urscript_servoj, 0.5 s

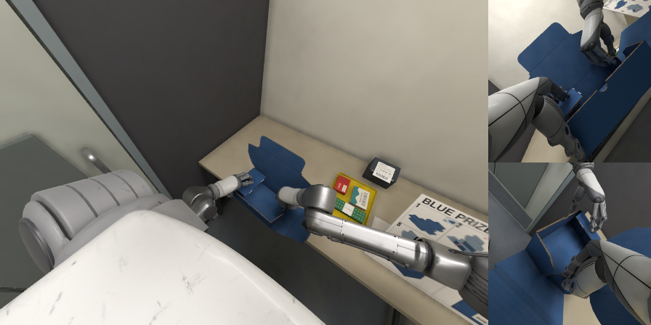R joints 60 26 -93 109 35 -47 13, 471 105 844, 25 -8 -96, -6 99 -10, 0, tips 17 40 134, 25 54 135, 7 54 134, -11 52 129. L joints -32 13 -3 131 32 -32 -30, 410 309 847, 53 -3 -85, -80 31 -51, 104, tips 9 9 133, 25 -111 135, 6 -112 135, -11 -112 131. Torso joints 812. Base. Head 39 50. Camera 112 49 1506, 50 41 -76, 63 -78 0
servoj([1.0431, 0.4463, -1.6297, 1.9073, 0.6035, -0.8278, 0.2318]) # right
rq_move(255) # right
set_thumb([0.017, 0.040, 0.134]) # right
set_index([0.025, 0.054, 0.135]) # right
set_middle([0.007, 0.054, 0.134]) # right
set_ring([-0.011, 0.052, 0.129]) # right
servoj([-0.5623, 0.2286, -0.0587, 2.2866, 0.5501, -0.5545, -0.5151]) # left
rq_move(0) # left
set_thumb([0.009, 0.009, 0.133]) # left
set_index([0.025, -0.111, 0.135]) # left
set_middle([0.006, -0.112, 0.135]) # left
set_ring([-0.011, -0.112, 0.131]) # left
set_torso([0.812])
set_base([0.000, 0.000, 0.0000])
set_head([0.6821, 0.8696])

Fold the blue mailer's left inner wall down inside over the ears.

servoj([1.0427, 0.4451, -1.6319, 1.8997, 0.6073, -0.8228, 0.2272]) # right
set_thumb([0.024, 0.068, 0.122]) # right
set_index([0.021, 0.037, 0.127]) # right
set_middle([0.006, 0.049, 0.132]) # right
set_ring([-0.011, 0.051, 0.128]) # right
servoj([-0.4013, 0.2829, -0.0632, 2.4008, 0.3651, -1.1261, -0.3302]) # left
set_thumb([0.009, 0.013, 0.131]) # left
set_index([0.026, -0.122, 0.130]) # left
set_middle([0.006, -0.116, 0.134]) # left
set_ring([-0.011, -0.116, 0.130]) # left
set_base([0.000, 0.000, 0.0004])
